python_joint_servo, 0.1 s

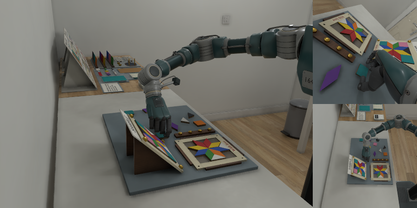R joints 73 56 -87 83 118 -65 -76, 532 -211 843, 0 0 -100, -2 100 0, 26, tips 17 18 106, 17 76 108, 7 44 74, -10 40 66, -21 40 59. Torso joints 665. Base. Camera 831 564 1287, -31 -88 -37, -94 33 2
arm.servo_j([1.280, 0.980, -1.512, 1.442, 2.065, -1.138, -1.328])
arm.gripper.move(0.026)
arm.move_thumb(0.017, 0.018, 0.106)
arm.move_index(0.017, 0.076, 0.108)
arm.move_middle(0.007, 0.044, 0.074)
arm.move_ring(-0.010, 0.040, 0.066)
arm.move_little(-0.021, 0.040, 0.059)
torso.move(0.665)
base.move(0.000, 0.000, 0.000)

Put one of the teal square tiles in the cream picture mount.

arm.servo_j([1.259, 0.975, -1.512, 1.433, 2.058, -1.121, -1.343])
arm.move_thumb(0.016, 0.018, 0.106)
arm.move_middle(0.007, 0.044, 0.075)
